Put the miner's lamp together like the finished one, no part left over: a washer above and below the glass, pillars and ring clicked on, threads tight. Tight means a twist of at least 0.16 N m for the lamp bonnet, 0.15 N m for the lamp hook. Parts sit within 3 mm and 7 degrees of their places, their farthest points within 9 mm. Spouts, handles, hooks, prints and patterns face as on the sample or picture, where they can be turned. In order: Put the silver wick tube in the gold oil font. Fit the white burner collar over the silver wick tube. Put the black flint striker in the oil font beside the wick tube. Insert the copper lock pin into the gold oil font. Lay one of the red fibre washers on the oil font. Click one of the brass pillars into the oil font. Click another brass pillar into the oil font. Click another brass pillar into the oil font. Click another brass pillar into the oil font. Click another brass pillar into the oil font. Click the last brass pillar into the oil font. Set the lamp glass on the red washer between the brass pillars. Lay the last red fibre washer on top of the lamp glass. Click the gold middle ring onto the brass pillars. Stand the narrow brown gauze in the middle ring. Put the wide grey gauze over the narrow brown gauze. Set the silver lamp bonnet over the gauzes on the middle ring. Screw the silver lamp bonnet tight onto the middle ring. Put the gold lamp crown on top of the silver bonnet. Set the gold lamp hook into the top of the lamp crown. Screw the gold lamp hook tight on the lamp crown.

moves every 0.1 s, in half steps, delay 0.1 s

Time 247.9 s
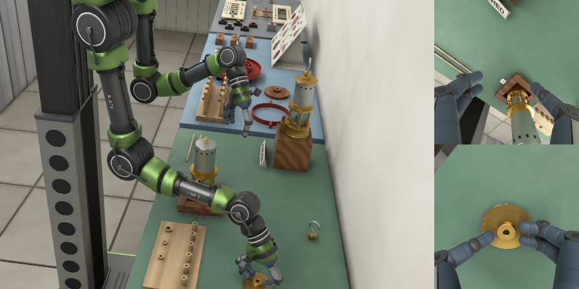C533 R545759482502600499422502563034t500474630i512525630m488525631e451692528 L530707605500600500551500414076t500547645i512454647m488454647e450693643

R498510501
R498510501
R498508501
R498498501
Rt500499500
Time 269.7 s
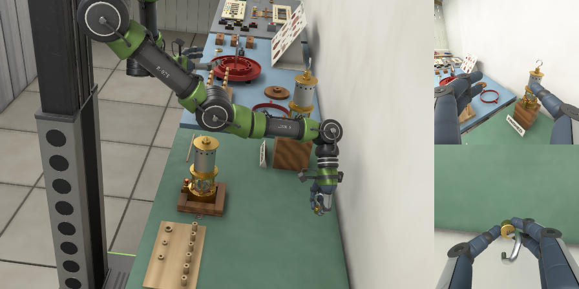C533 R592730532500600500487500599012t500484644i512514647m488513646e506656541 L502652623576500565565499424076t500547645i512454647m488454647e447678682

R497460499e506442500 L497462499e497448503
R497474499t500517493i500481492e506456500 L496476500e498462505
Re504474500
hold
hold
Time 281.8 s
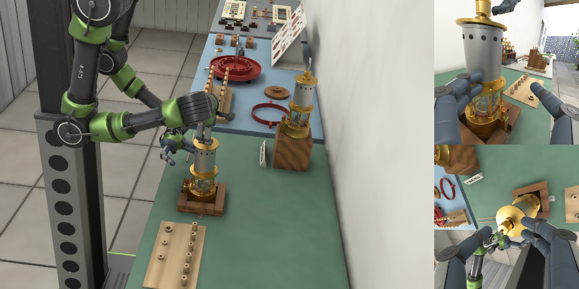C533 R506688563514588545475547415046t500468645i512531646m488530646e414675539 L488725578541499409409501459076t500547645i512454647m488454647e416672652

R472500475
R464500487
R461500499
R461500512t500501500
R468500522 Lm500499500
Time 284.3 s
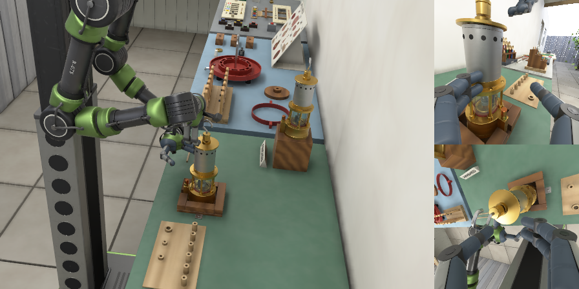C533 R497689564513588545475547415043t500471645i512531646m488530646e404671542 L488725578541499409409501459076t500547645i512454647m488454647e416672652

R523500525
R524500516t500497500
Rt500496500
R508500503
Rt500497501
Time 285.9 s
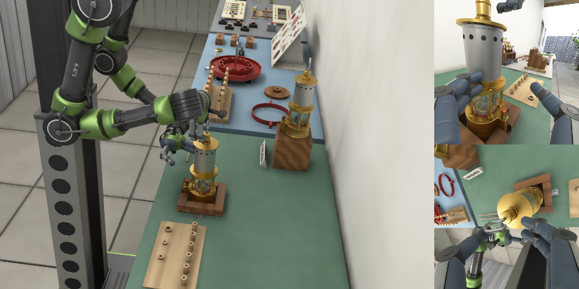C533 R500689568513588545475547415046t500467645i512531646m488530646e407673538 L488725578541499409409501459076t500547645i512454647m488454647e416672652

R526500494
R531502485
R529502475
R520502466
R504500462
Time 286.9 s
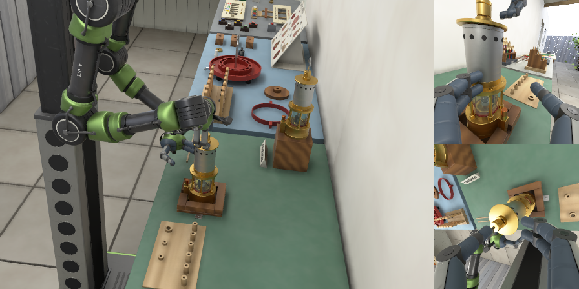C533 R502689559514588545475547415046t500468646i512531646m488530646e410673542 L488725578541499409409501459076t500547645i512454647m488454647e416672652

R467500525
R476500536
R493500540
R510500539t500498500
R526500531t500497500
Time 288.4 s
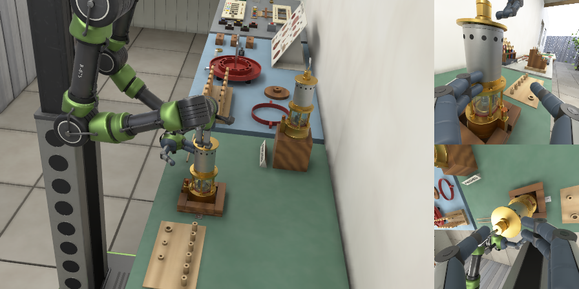C533 R505689560514588545475547415049t500465646i512531646m488530646e413674540 L488725578541499409409501459076t500547645i512454647m488454647e416672652

R460500508t500504500
R465500521
R474500532
R487500538
R505500539t500499500
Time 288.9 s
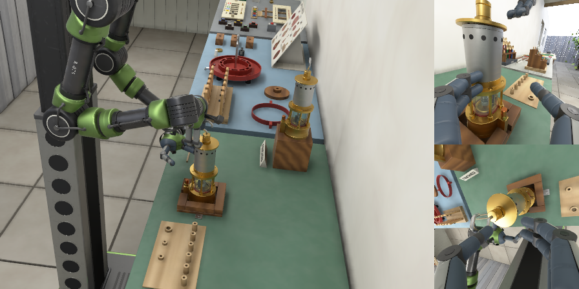C533 R498690562514588545475547415043t500470645i512531646m488530646e405672542 L488725578541499409409501459076t500547645i512454647m488454647e416672652

R522500532t500498500
R535500522t500497500
R541500509t500496500
R542500496
R535500481t500496501
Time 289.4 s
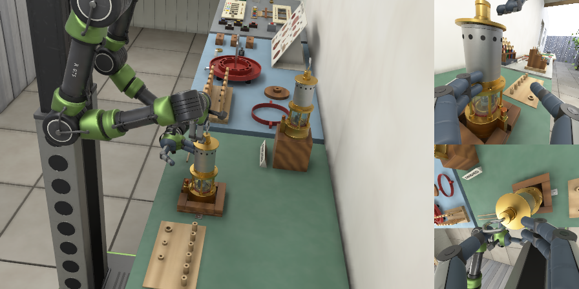C533 R502690568513588545475547415045t500469645i512531646m488530646e410674538 L488725578541499409409501459076t500547645i512454647m488453647e416672652

R526500470
R513500469 Lm500501499
R502500473t500501500
R497502482t500503499
hold
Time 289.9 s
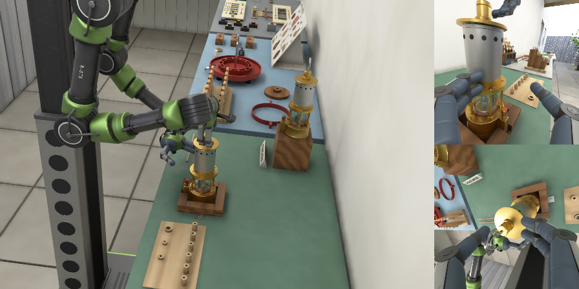C533 R507690563513588545475547415049t500464646i512531646m488530646e414675539 L488725578541499409409501459075t500547645i512454647m488455646e416672652

Rt500504499
Lm500500501
Rt500504500
Rt500504500
R500498500t500504500 Lm500499500
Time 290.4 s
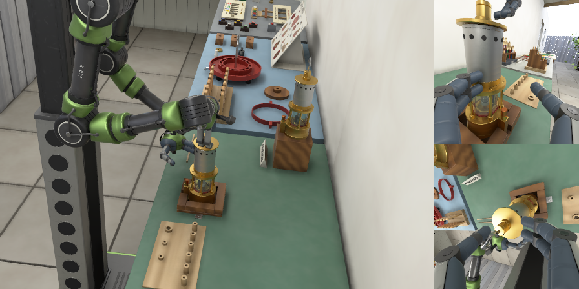C533 R506690562513588545475547415047t500466645i512531646m488530646e414675539 L488725578541499409409501459076t500547645i512454647m488454647e416672652

R506498504492492501500
R513500512482482503500
R518502527467468505500
R516506543456458508500
R501512549448450504500t500499500
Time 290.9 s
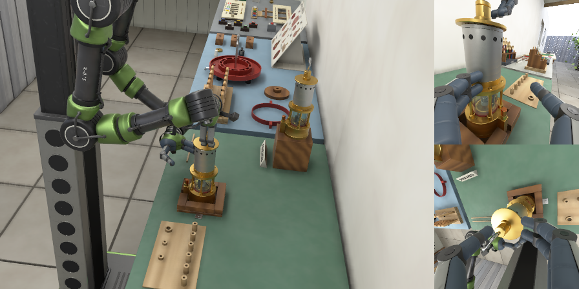C533 R508690565507594535485535408044t500470645i512531646m488530646e424677535 L488725578541499409409501459076t500547645i512454647m488453647e416672652

R483520548446448501500t500498500
R473524535454456499500
R472524520466468497500
R480520508481482497500
R490514502
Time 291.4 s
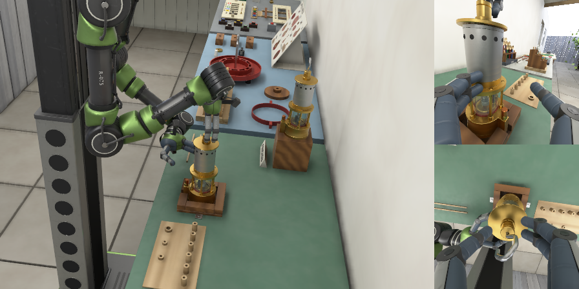C533 R505694572500600504514503401045t500468645i512531646m488530646e433677533 L488725578541499409409501459076t500547645i512454647m488454647e416672652

hold
hold
hold
hold
hold
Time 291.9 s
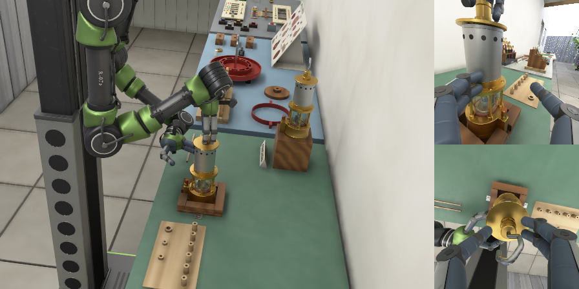C533 R504696572501600500518500402045t500468645i512531646m488530646e432677533 L488725578541499409409501459076t500547645i512454647m488454647e416672652

hold
R497500499
hold
hold
R498498501
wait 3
R499500498t500505500i500495500m500495500
R498500496
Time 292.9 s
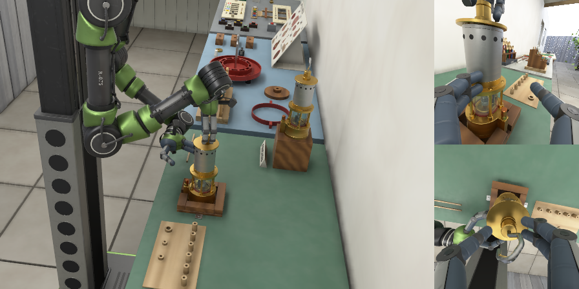C533 R504696572501600500518500402044t500469645i512530646m488529646e432677533 L488725578541499409409501459076t500547645i512454647m488454647e416672652

Rt500505500m500495500
Rt500505500i500495500m500495500
Rt500505500m500495500
Rt500505500i500496500m500495500
Rt500505500i500496500m500495500
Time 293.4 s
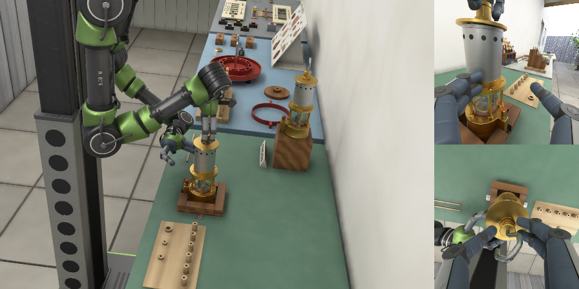C533 R504696571501600500518500402029t500477645i512523646m488522646e431677533 L488725578541499409409501459076t500547645i512454647m488454647e416672652

Rt500505500i500496500m500495500
Rt500505500i500496500m500495500
Rt500505500i500496500m500495500
Rt500505500i500496500m500495500
Rt500499500i500499500m500495500
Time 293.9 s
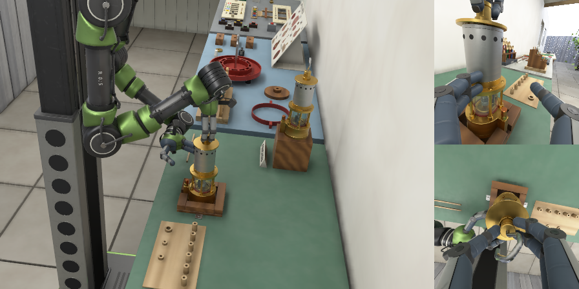C533 R503696572501600500518500402016t500483646i512518647m488515647e431677533 L488725578541499409409501459076t500547645i512454647m488454647e416672652

Rt500507497i500495498m500495498
R500500500500502500500t500522489i500484494m500485493
R498500501500514500500t500534480i500474488m500475487
R500498500500530500500t500536476i500472486m500473485
R500498500500542500500t500535477m500473485
R499498498500548500500t500534478
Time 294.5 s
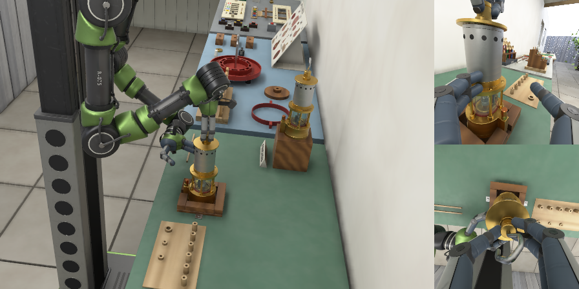C533 R504697572501600500504500400011t500486644i512516646m488513646e429677532 L488725578541499409409501459076t500547645i512454647m488454647e416672652

R499498498500548500500
R499498498502548499500
R499498498502542499500
R499496498502536499500
R499496498500530500500
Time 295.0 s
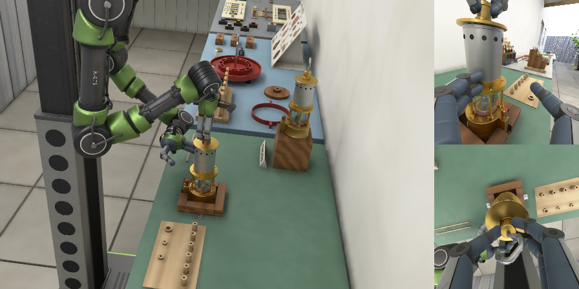C533 R504697572500600500474500403011t500486644i512516645m488512646e425677530 L488725578541499409409501459076t500547645i512454647m488454647e416672652

R499496498500524500500
R499498498500518500500
R498498496502514499500
hold
hold
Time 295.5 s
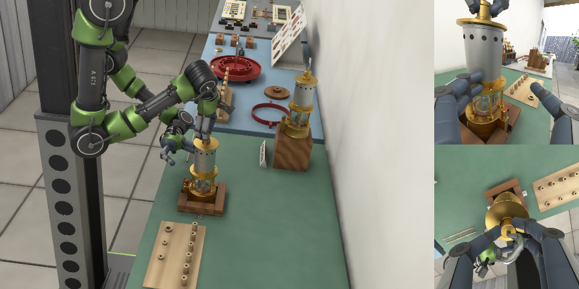C533 R504697572500600500459500409011t500486644i512516645m488512645e423676529 L488725578541499409409501459076t500547645i512454647m488454647e416672652

hold
R499496498500512500500
R499496498500524500500
R499498498500528500500
R498498496500528500500
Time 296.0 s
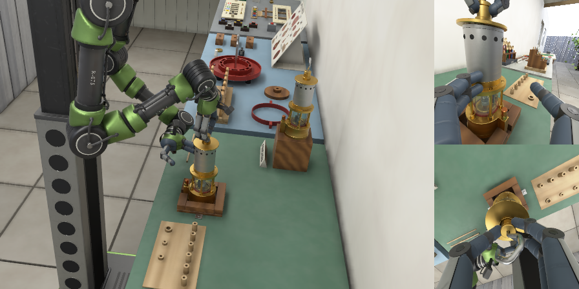C533 R504697572500600500451500413011t500486644i512516645m488512645e422676529 L488725578541499409409501459076t500547645i512454647m488454647e416672652

R498496496500522500500
R498496496500518500500
R498498496502514499500
R498498496502510499500
hold
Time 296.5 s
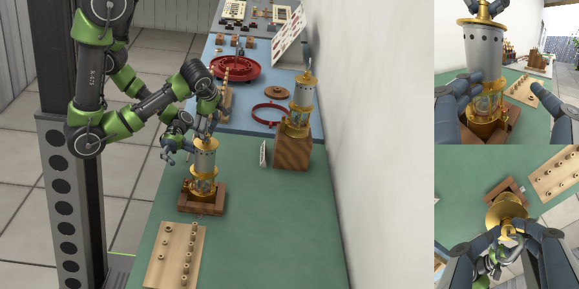C533 R504697572500600500438500421011t500486644i512516645m488512645e421676528 L488725578541499409409501459076t500547645i512454647m488454647e416672652

hold
hold
R498498496500510500500
R498498496500520500500
R498496496500524500500
R498496496500522500500 Lm500498499
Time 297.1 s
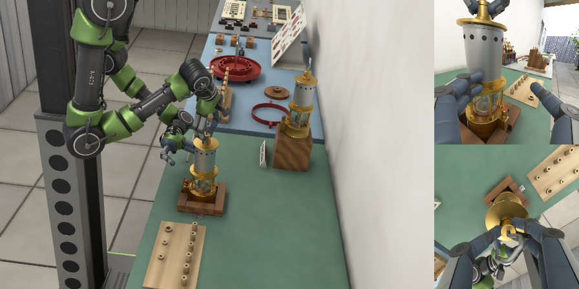C533 R504697572500600500434500425011t500486644i512515645m488512645e420676527 L488725578541499409409501459076t500547645i512454647m488454647e416672652

R498498496499518498500
R498498496499514498500
Lm500498500
hold
hold
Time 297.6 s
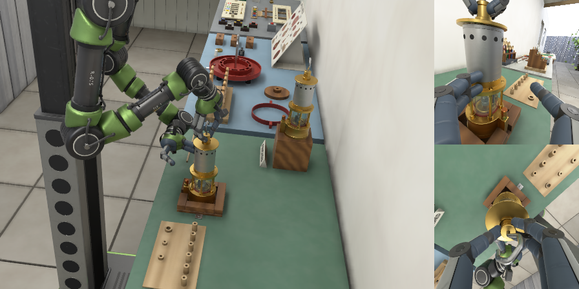C533 R504697572500600500425500434011t500486644i512515645m488513646e420676526 L488725578541499409409501459076t500547645i512454647m488454646e416672652

R497496497500492500500
R497496497500484500500
R497496497500480500500
R497496497500482500500t500533479m500473485
R498498496502484499500
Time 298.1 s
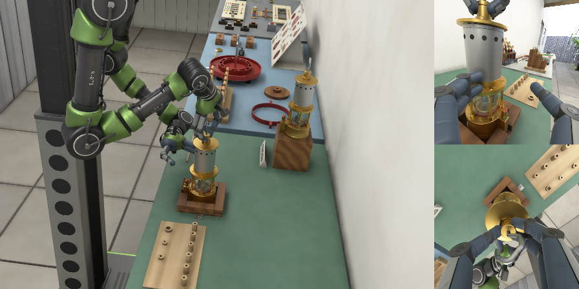C533 R504697572500600500431500428011t500486644i512515645m488512645e420676527 L488725578541499409409501459076t500547645i512454647m488454646e416672652

R498498496502488499500
Lm500498500
R497496497500496500500 Lm500498501
hold
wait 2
R499498498500494500500
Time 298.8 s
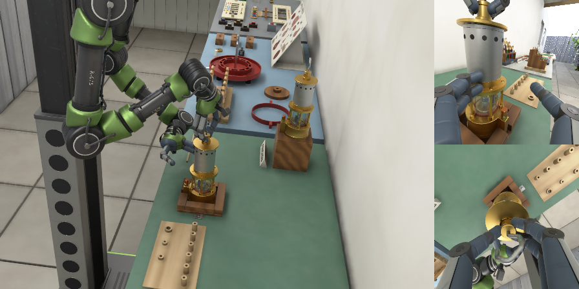C533 R504697572500600500435500424011t500486644i512515645m488512645e420676527 L488725578541499409409501459076t500547645i512454647m488454647e416672652

R499498498500490500500
R498496496500488500500
R497496497500488500500 Lm500499499
R498496496499490498500
R498498496499492498500
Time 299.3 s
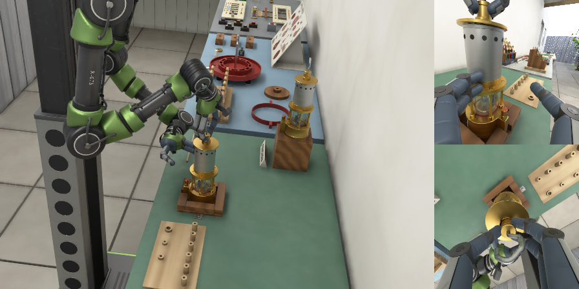C533 R504697572500600500440500420010t500486644i512515645m488512645e421676528 L488725578541499409409501459076t500547645i512454647m488454647e416672652

hold
R498496496500496500500
Lm500498500
hold
hold
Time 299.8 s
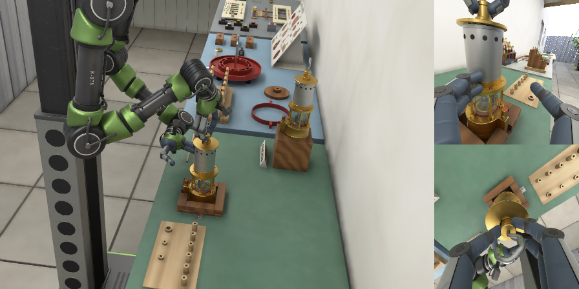C533 R504697572500600500441500419010t500486644i512515645m488512645e421676528 L488725578541499409409501459076t500547645i512454647m488454647e416672652

R498498496500494500500
R498498496500490500500
R498496496500490500500
R498496496500490500500
hold
R498498496499494498500t500533480i500472486
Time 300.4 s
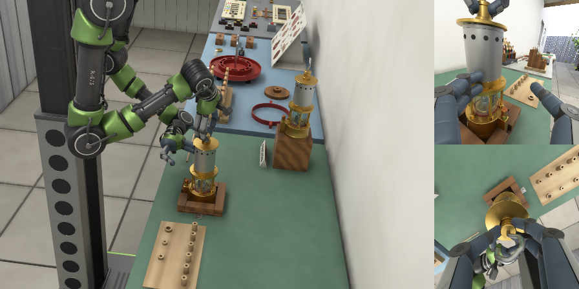C533 R504697572500600500445500417010t500486644i512515645m488512645e421676528 L488725578541499409409501459076t500547645i512454647m488454647e416672652

hold
hold
R498496496500496500500
hold
hold
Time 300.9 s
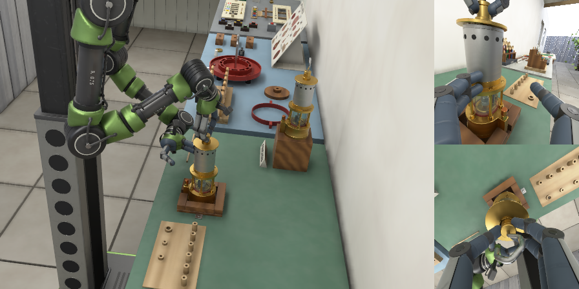C533 R504697572500600500447500415010t500486644i512515645m488512645e421676528 L488725578541499409409501459076t500547645i512454647m488454647e416672652

R498498496500506500500
R498496496500512500500
R498496496500516500500
R498498496500514500500
R498498496500512500500
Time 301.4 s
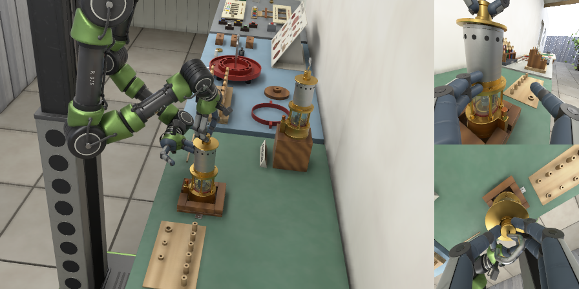C533 R504697572500600500442500419010t500486644i512515645m488512645e421676528 L488725578541499409409501459076t500547645i512454647m488454647e416672652

R498496496500508500500
hold
hold
hold
R498498496502504499500
hold
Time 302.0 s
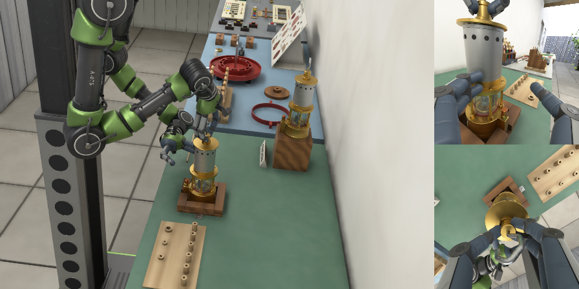C533 R504697572500600500438499422010t500486644i512515645m488512645e421676528 L488725578541499409409501459076t500547645i512454647m488454647e416672652

R498496496500506500500
R498496496500506500500
hold
hold
hold
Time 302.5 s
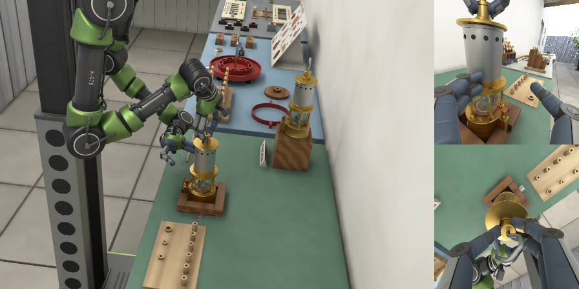C533 R504697572500600500435500424011t500486644i512515645m488512645e420676527 L488725578541499409409501459076t500547645i512454647m488454647e416672652

R499500498500500500500
hold
hold
hold
R499500498
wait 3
Rt500524488i500480491m500480491 L498500501
Rt500507497i500494498m500494498 L497496503
Rt500499500i500501500m500501500 L491494515
R499498498t500498500i500502500m500502500 L484494530
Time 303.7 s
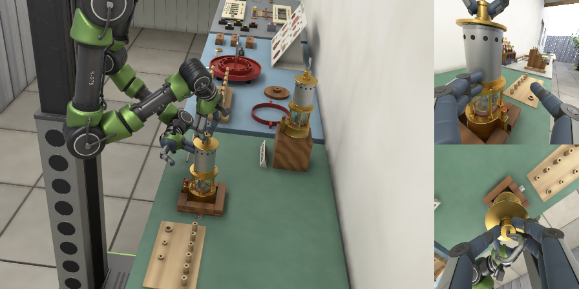C533 R504697572500600500436500424013t500485644i512516646m488513646e420676527 L488725579541499409409501459076t500547645i512454647m488453647e415672651

R499484498t500498500i500503500m500503500 L475492549
R497464499t500497500i500504500m500505500 L471490560m500501500
R497438499t500486500i500515500m500516500 L472490557
R498420496500502500500t500476500i500521501m500525500 L478494546
R502414488500504500500t500477500i500521501m500523500 L487496527
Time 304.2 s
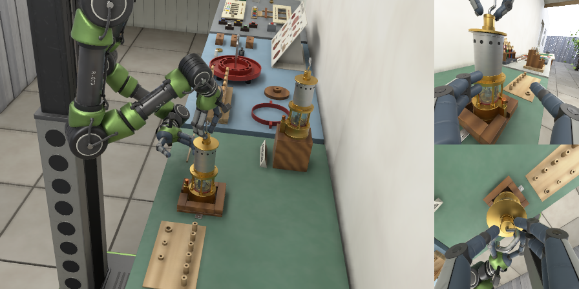C533 R504691571500600500435500424026t500478645i512522646m488520646e423676528 L483724588541500409409500459076t500547645i512454647m488453647e409670642

R510418476500510500500t500486500m500514500 L495498513
R519444451500520500500t500495500i500506500
R528470426500530500500
R530492416498534501500
R528498421498532501500
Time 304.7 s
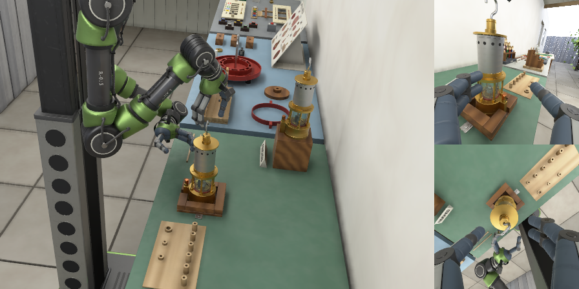C533 R507677564500600501428501431069t500456645i512542647m488542646e431677533 L482723592541500409409500459076t500547645i512454647m488453647e409669637

R521500440498524501500
R515500457500516500500
R508500477500510500500
R502500490
hold
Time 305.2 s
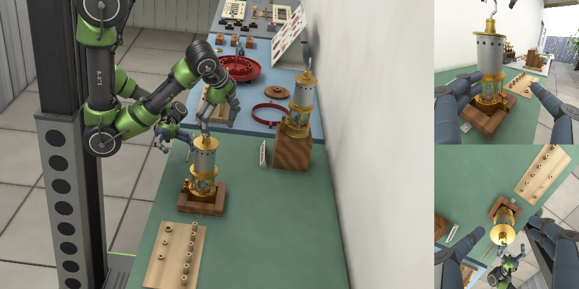C533 R511677551500600501417500445069t500456645i512542647m488542646e432677534 L482723592541500409409500459076t500547645i512454647m488453647e409669637

hold
hold
hold
hold
hold
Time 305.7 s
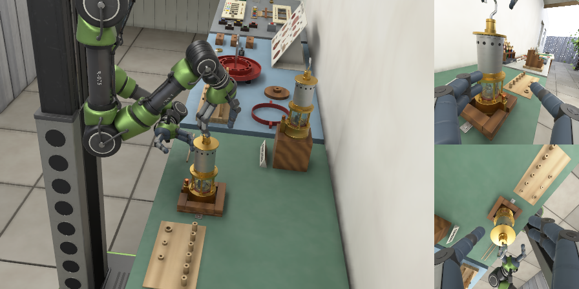C533 R511677551500600500416500445069t500456645i512542647m488542646e432677534 L482723592541500409409500459076t500547645i512454647m488453647e409669637

hold
hold
hold
hold
hold
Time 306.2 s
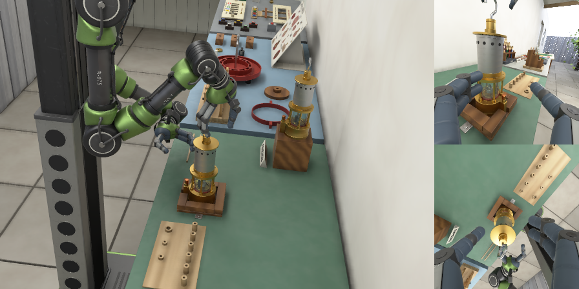C533 R511677551500600500416500445069t500456645i512542647m488542646e432677534 L482723592541500409409500459076t500547645i512454647m488453647e409669637

done
